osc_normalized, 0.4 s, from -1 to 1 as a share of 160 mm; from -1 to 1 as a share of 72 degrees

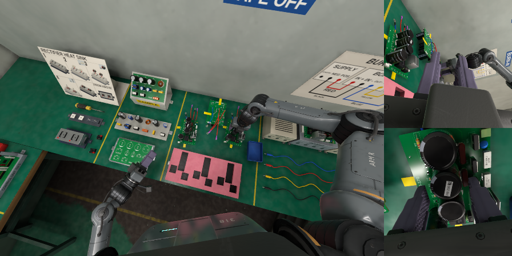R 420 -314 44, 0 0 -100, -39 -92 0, 56. L 310 168 205, 74 -67 0, -34 -37 87, 24. Base. Camera 211 -7 817, 31 -4 -95, -14 -99 0

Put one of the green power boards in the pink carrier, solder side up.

[-0.004, 0.001, -0.001, 0.000, 0.000, 0.000, 0.66, 0.000, 0.000, 0.000, 0.000, 0.000, 0.000, 0.49, 0.000, 0.000, 0.000]
